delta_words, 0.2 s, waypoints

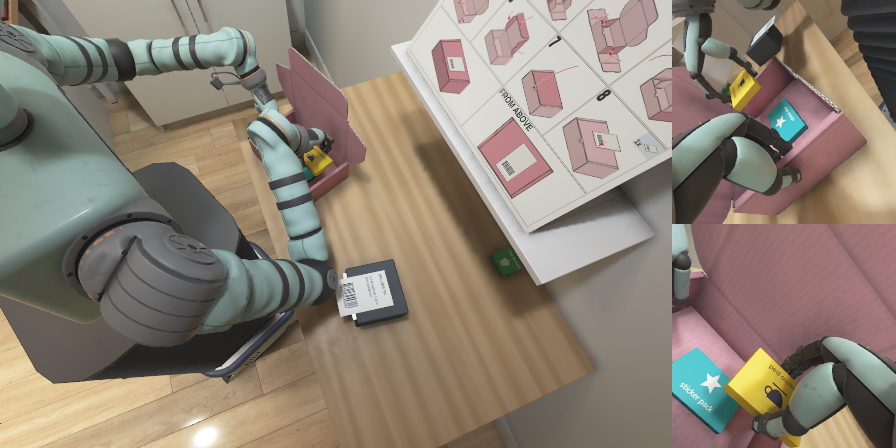R -50 664 455, 0 100 -1, 74 0 68, 50, tips 13 7 105, 17 69 105, 3 70 105. L -167 707 578, 0 100 0, -69 0 72, 4, tips 12 -32 104, 20 -47 105, 2 -49 105. Base. Camera 1506, 1 92 39, 100 -1 0

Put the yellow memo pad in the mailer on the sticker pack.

R left 25 down 16 away 29 ccw 1 close 14t501519498i500487498m500494499 L right 0 tipaway 0 close 4t503472485i497516492m501509495 B500500500
